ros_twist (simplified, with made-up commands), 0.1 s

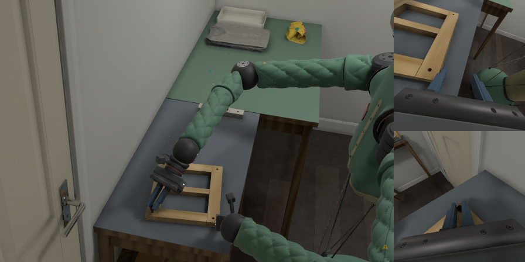R 788 347 49, 31 74 -60, 92 -38 0, 12. L 527 312 20, 12 -78 -61, -99 -15 0, 56. Camera 434 1501 1156, 16 -81 -56, -97 -23 6

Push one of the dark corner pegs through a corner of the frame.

right_twist: {linear: {x: -0.007, y: 0.000, z: -0.062}, angular: {x: 0.00, y: 0.00, z: 0.00}}
right_gripper: {position: 0.000}
left_twist: {linear: {x: 0.000, y: 0.000, z: 0.000}, angular: {x: 0.00, y: 0.00, z: 0.00}}
left_gripper: {position: 0.056}
